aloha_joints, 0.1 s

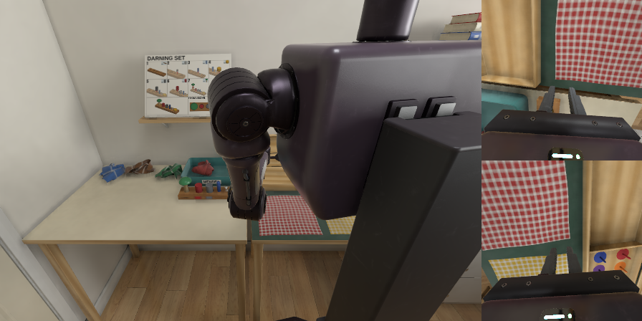R joints 3 3 -16 94 22 -90 -84, 477 -168 895, 10 -3 -99, 97 -20 10, 19. L joints 15 -5 -22 78 12 -87 -92, 526 64 895, 10 -2 -99, -97 20 -10, 26. Torso joints 885. Base. Camera -291 289 1482, 86 -16 -48, -19 -98 -2
[0.254, -0.091, -0.381, 1.364, 0.217, -1.525, -1.602, 0.24, 0.048, 0.045, -0.278, 1.638, 0.387, -1.578, -1.472, 0.17, 0.885, 0.000, 0.000, 0.000]

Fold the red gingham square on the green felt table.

[0.314, -0.129, -0.355, 1.206, 0.201, -1.468, -1.592, 0.24, 0.107, -0.008, -0.229, 1.494, 0.351, -1.536, -1.494, 0.24, 0.885, 0.000, 0.000, 0.000]
